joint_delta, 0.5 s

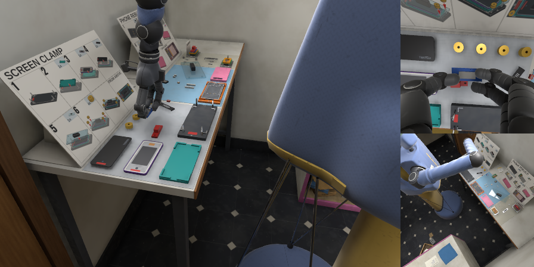R joints 107 1 -110 112 -63 2 -101, 580 202 919, 9 8 -99, 52 -85 -2, 25, tips 0 -26 159, 15 24 161, -15 19 158. Torso joints 691. Base. Camera -85 649 1366, 57 -60 -56, -72 -69 0

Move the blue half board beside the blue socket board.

R525638464637544296481485t500505498i500492497m500500500 B500500500
